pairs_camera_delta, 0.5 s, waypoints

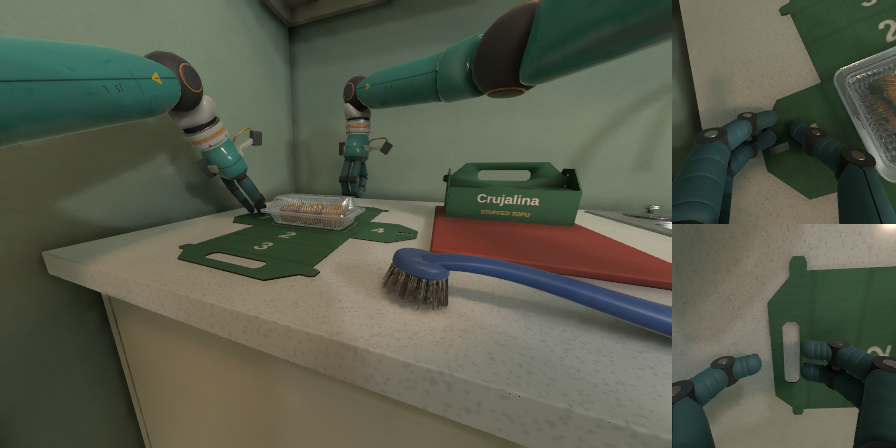R 51 -68 569, -1 97 25, -39 23 -89, 34, tips 0 -29 129, 12 22 130, -12 22 130. L -167 -38 474, 24 66 71, 69 40 -61, 13, tips 0 15 145, 12 -15 146, -12 -15 146. Base. Head -31 14. Camera 101, 0 -97 -25

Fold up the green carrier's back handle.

R: position x=+2 y=+26 z=+13 rotation rx=+0.2 ry=+0.1 rz=+0.0 grip=-10 thumb thumb_x=+0 thumb_y=+8 thumb_z=-1 index index_x=+0 index_y=-3 index_z=-1 middle middle_x=+0 middle_y=-3 middle_z=-1 | L: position x=-1 y=+13 z=+3 rotation rx=-0.8 ry=-0.2 rz=+0.4 grip=+14 thumb thumb_x=+0 thumb_y=+13 thumb_z=+4 index index_x=+0 index_y=+0 index_z=+0 middle middle_x=+0 middle_y=+0 middle_z=+0 | head pan=+0.2 tilt=+0.0
